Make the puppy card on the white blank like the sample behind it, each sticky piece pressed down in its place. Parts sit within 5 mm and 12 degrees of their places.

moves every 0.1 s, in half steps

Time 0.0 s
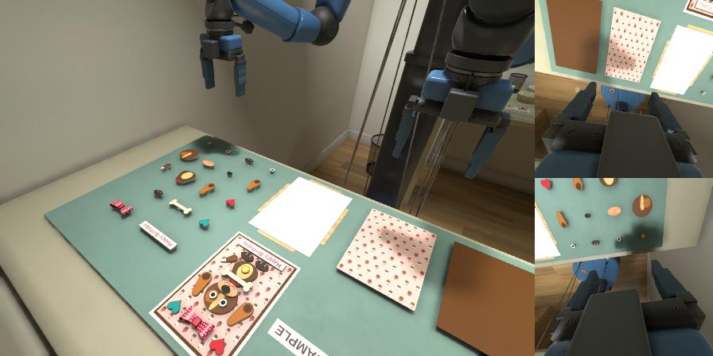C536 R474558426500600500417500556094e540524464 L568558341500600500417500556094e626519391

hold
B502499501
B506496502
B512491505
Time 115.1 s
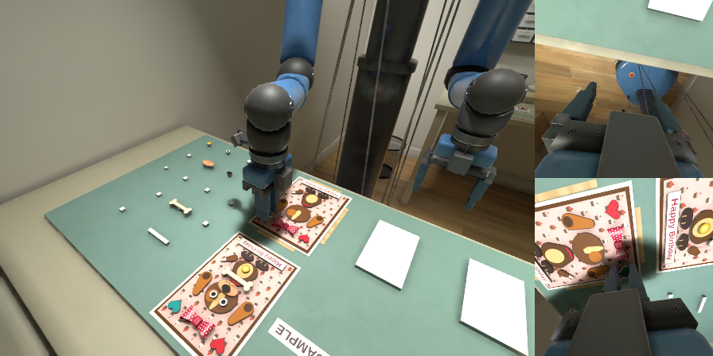C536 R502599353500600500440500420020e521550431 L599595364500600500420500560094e636550433

hold
R498508501
R498516501
R498516501
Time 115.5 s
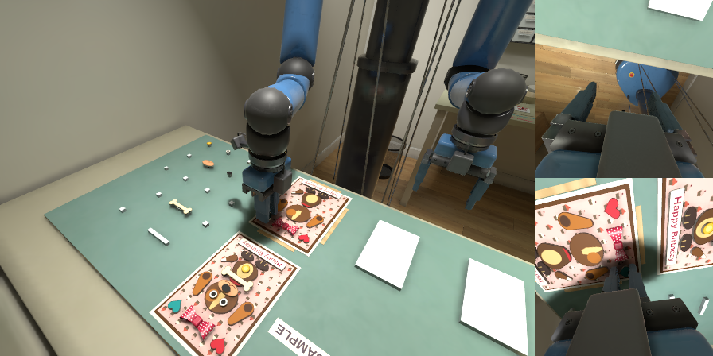C536 R502601353500600500440500420020e521550431 L599595364500600500420500560094e636550433

R500512500500500500510
R500506500500500500506
hold
hold
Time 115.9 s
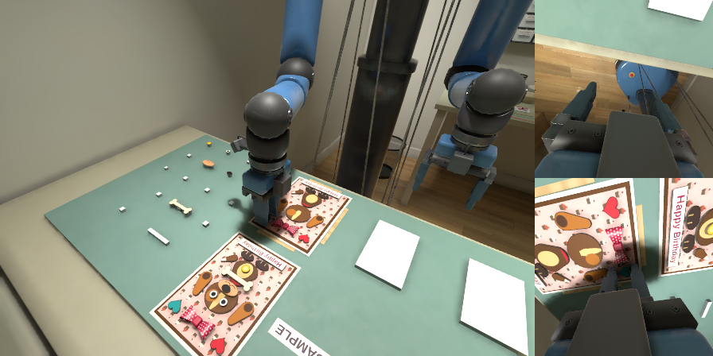C536 R502602354500600500440500420026e521550431 L599595364500600500420500560094e636550433

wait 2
R500498500
R500492500
R501488504
R503490518507500500500
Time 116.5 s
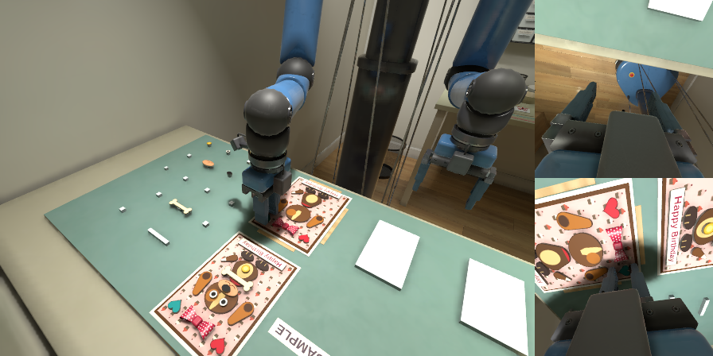C536 R502601354500600500440500420026e521550431 L599595364500600500420500560094e636550433

R503494530513500500500
R503496530513500500500
R503498523510500500500
R501502512
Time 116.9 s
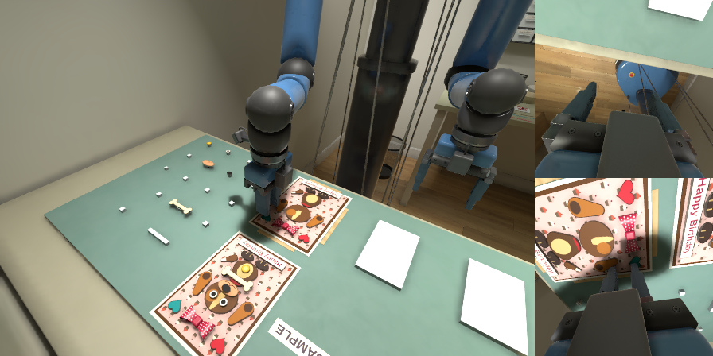C536 R503600360500600508440506420026e521550432 L599595364500600500420500560094e636550433

R501506504
R501506502
R500504500
hold
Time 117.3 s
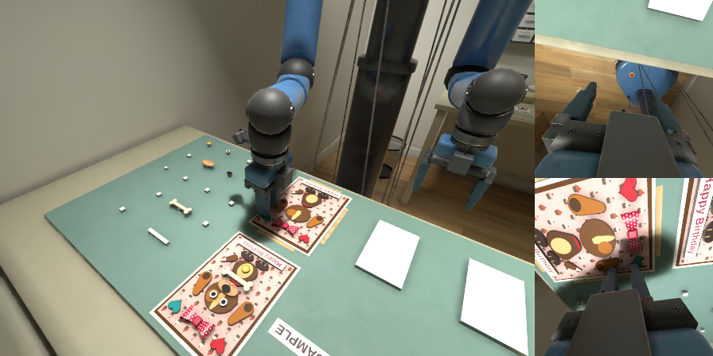C536 R503601360500600509440507420026e521550433 L599595364500600500420500560094e636550433

hold
R500496500490500500500
R501490504483500501500
R501478527487500500500
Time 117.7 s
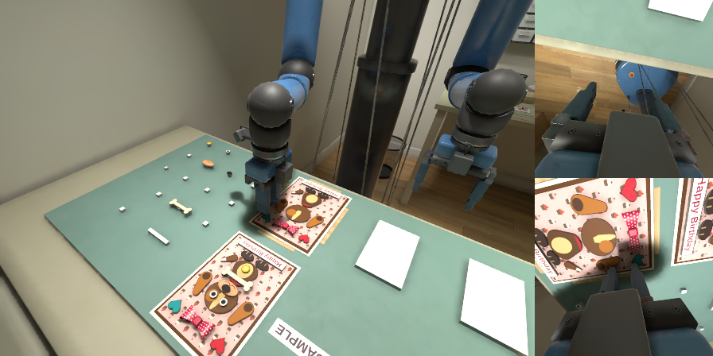C536 R503599361500600501440501420026e522551436 L599595363500600500420500560094e636550433

R503470553494500499497
R506480586
R508494612
R510500618
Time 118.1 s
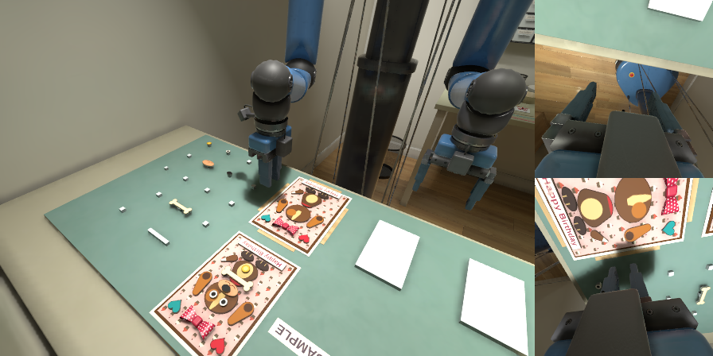C536 R504596378500600499440499420023e526554454 L599595364500600500420500560094e636550433

R510502608
R507506578
R504512548
R501514522
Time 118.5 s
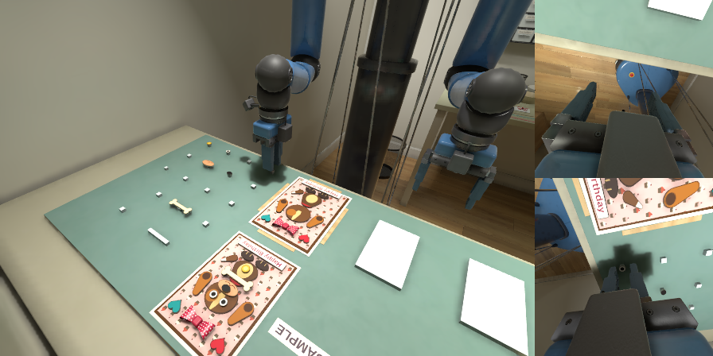C536 R505598397500600499440499420023e531554470 L599595364500600500420500560094e636550433

R499510506
R500506500
hold
R500500500
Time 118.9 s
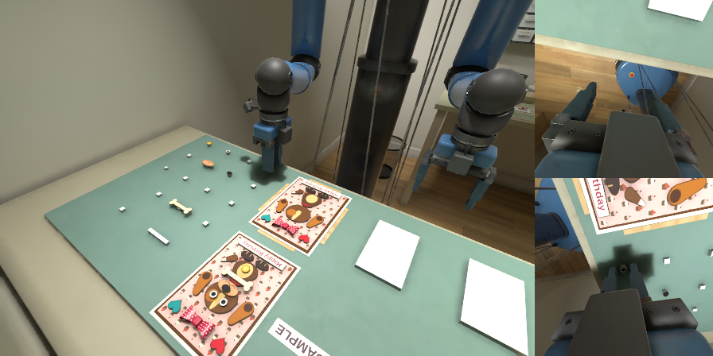C536 R505599397500600500440500420023e532554471 L599595364500600500420500560094e636550433

hold
hold
R503504500
R503508500
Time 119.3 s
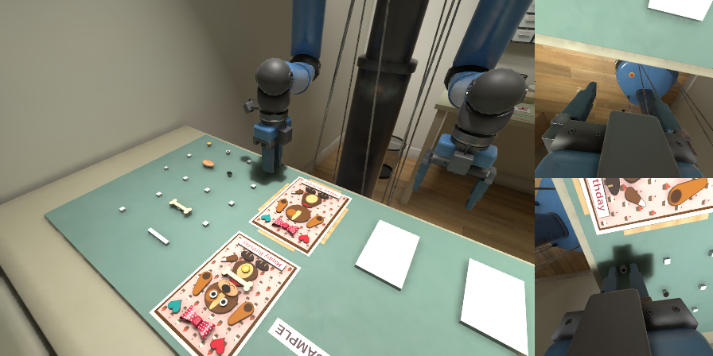C536 R506599397500600500440500420023e532554471 L599595364500600500420500560094e636550433

R501512502
R501510502500500500486
R501506502
hold
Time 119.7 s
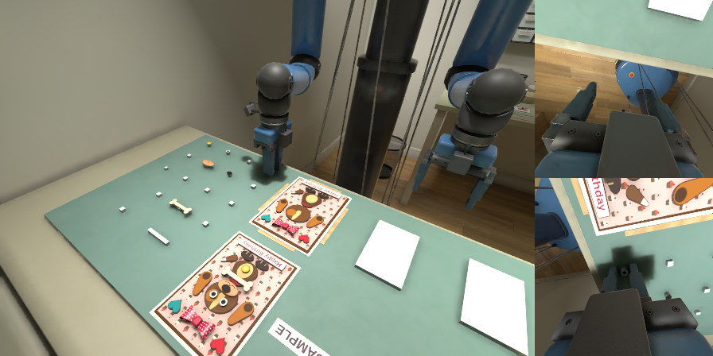C536 R506601397500600500440500420023e532553472 L599595364500600500420500560094e636550433

hold
hold
hold
hold
hold
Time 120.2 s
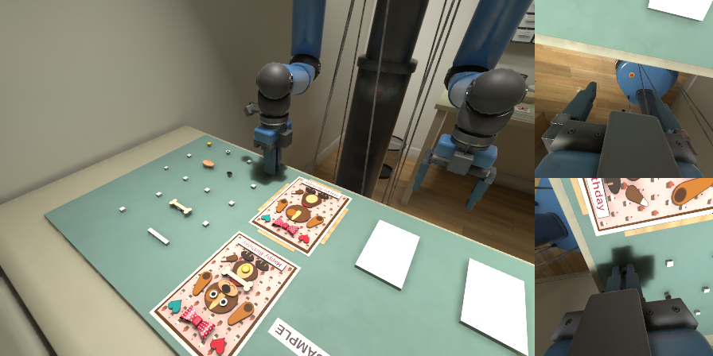C536 R506601397500600500440500420012e532553472 L599595364500600500420500560094e636550433

R500498500
R500494500
R500486497
R504478482
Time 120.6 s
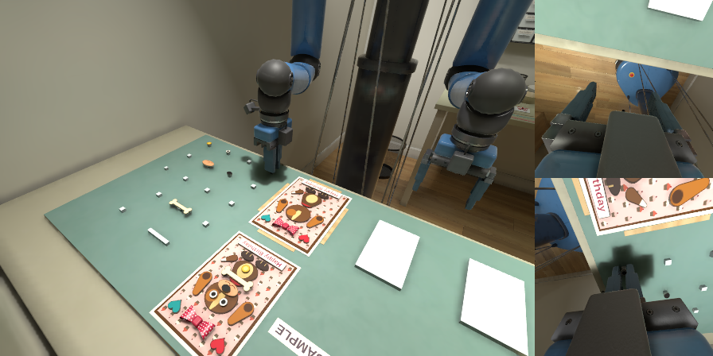C536 R506600397500600499440499420012e532553472 L599595364500600500420500560094e636550433

R509472463
R516480435
R521494416
R525500395
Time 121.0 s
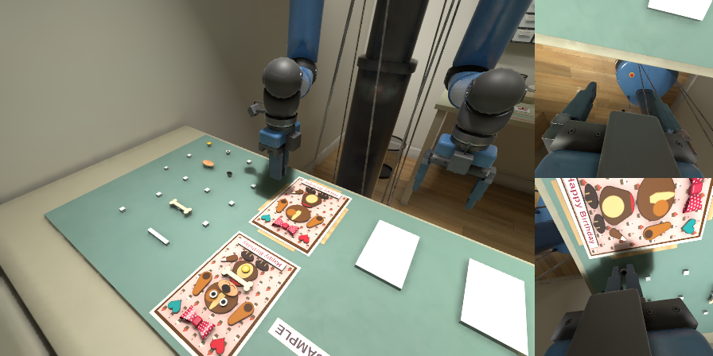C536 R509596384500600500440500420012e528554460 L599595364500600500420500560094e636550433

R529500387
R527500397
R521502419500500500500
R515506443
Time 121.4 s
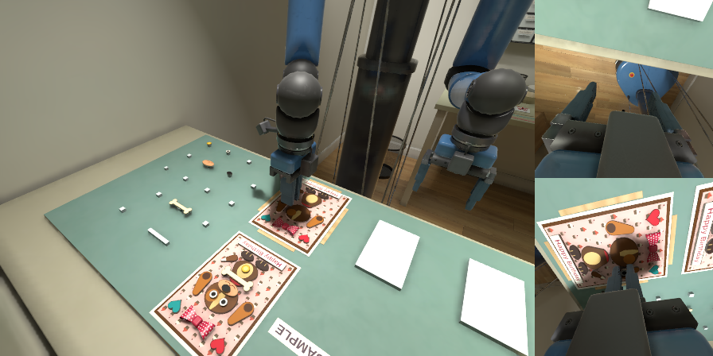C536 R515596360500600501440500420012e525552440 L599595363500600500420500560094e636550433

R507510467
R503512485
R500510497
hold
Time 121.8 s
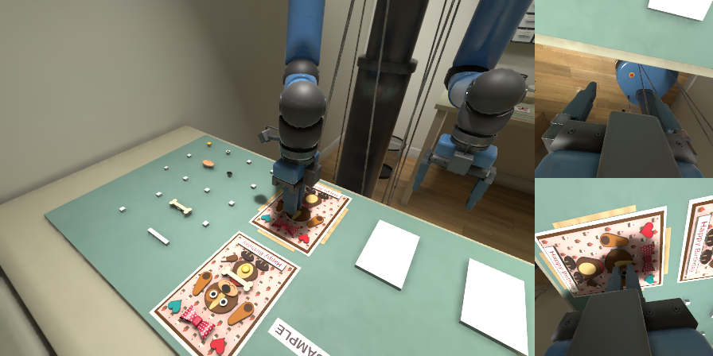C536 R516599357500600500440500420012e525551436 L599595364500600500420500560094e636550433

hold
hold
R500504500
R501510502
R501510502
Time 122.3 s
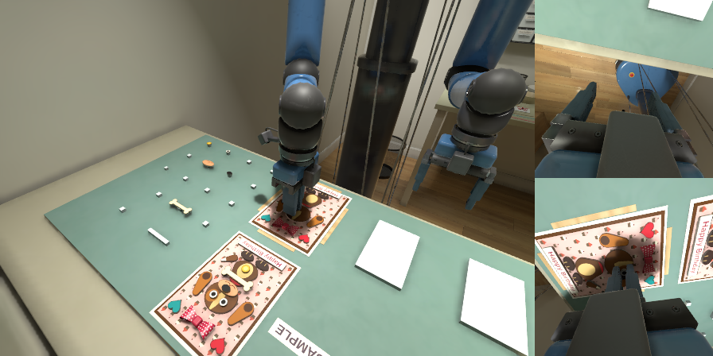C536 R516600357500600500440500420012e525551436 L599595364500600500420500560094e636550433

R500508500500500500506
hold
R500502500
hold
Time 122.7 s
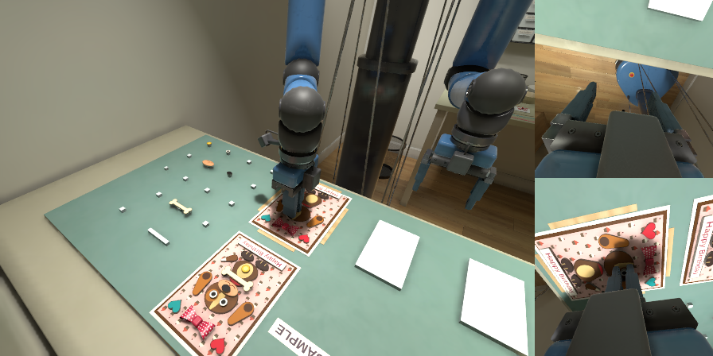C536 R516601357500600500440500420012e525551436 L599595364500600500420500560094e636550433

hold
hold
R498498501
R500492500
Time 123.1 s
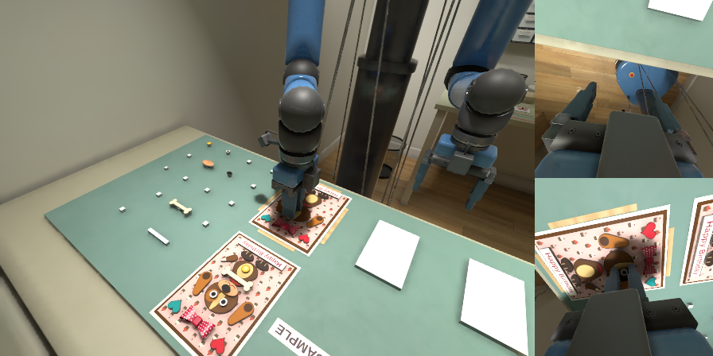C536 R516601357500600500440500420018e525551436 L599595364500600500420500560094e636550433

R503488500
R514490505502500493500
R526494511503500488500
R526496508503500490500
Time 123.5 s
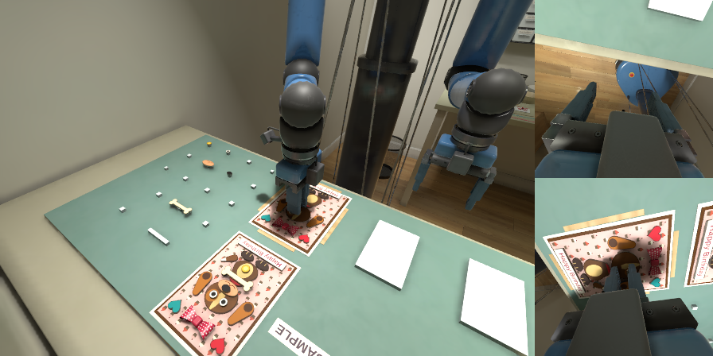C536 R519599359505600501440504420018e525552436 L599595364500600500420500560094e636550433

R520498507504500492500
R511502504
R503506500
R500506500
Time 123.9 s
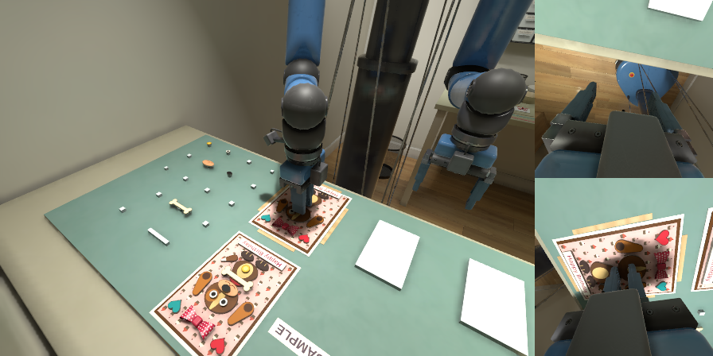C536 R521600359508600503441507420018e525552436 L599595364500600500420500560094e636550433

R500504500
hold
hold
R500496500496500508500
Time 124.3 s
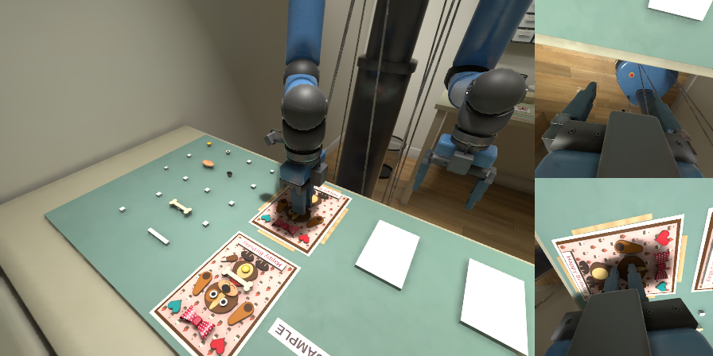C536 R521600359507600502440506420018e525552436 L599595364500600500420500560094e636550433

R497490502495500516500
R490480513497500512500
R479476529498500504506
R462484549
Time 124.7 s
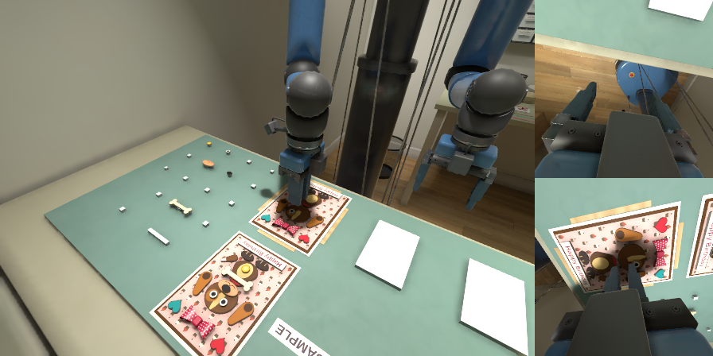C536 R519596362500600500440500420018e526553441 L599595364500600500420500560094e636550433

R450494566
R438500580
R431500588
R429500592
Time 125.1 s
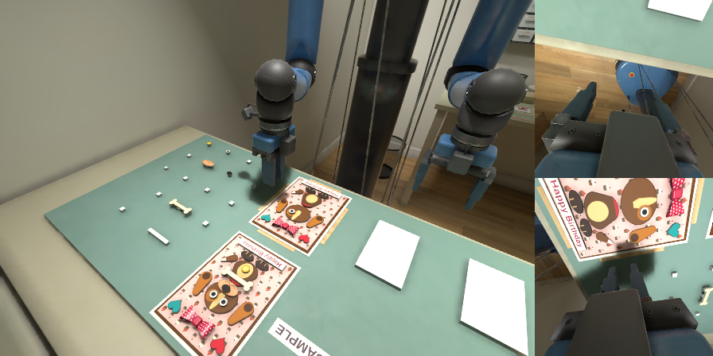C536 R504596382500600499440500420024e526554455 L599595364500600500420500560094e636550433

R429500592
R429500592
R428500593
R428502593
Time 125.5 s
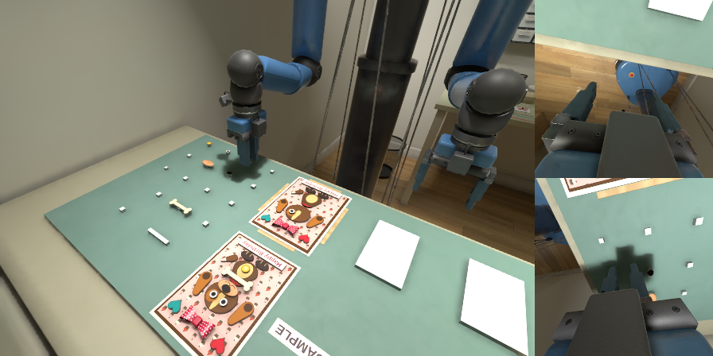C536 R488596402500600499440500420024e532554466 L599595364500600500420500560094e636550433

R429502592
R437502579
R450504563
R464506542
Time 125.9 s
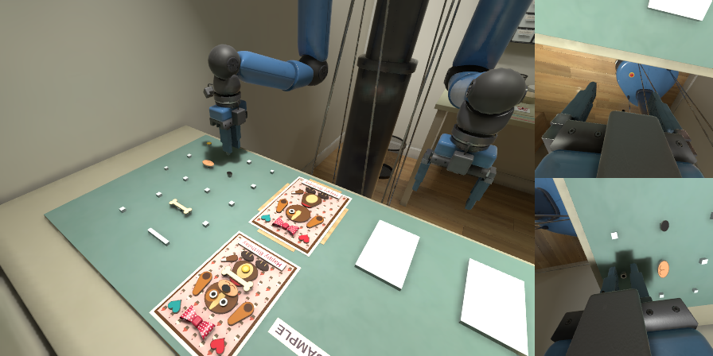C536 R476596418500600499440500420024e537554467 L599595364500600500420500560094e636550433

R477510525
R488512511
R497508502
R500504500
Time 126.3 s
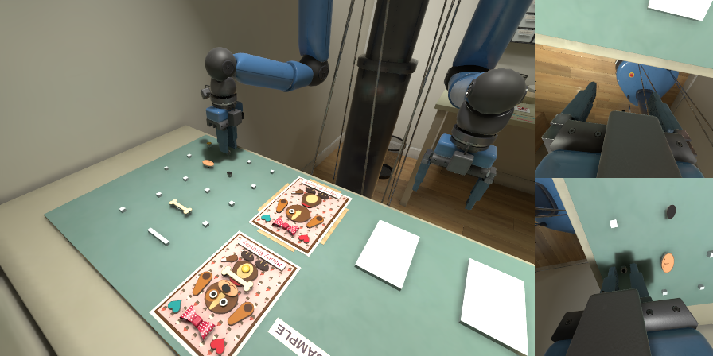C536 R474598420500600500440500420024e538554467 L599595364500600500420500560094e636550433

hold
hold
hold
R500504500
R503510500
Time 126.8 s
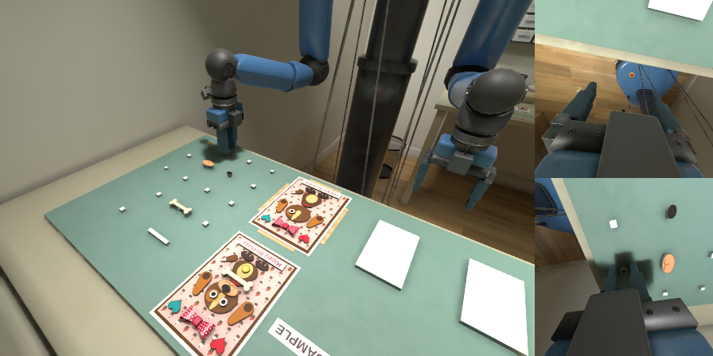C536 R474599420500600500440500420024e538554467 L599595364500600500420500560094e636550433

R503512500
R503510500500500500485
hold
hold
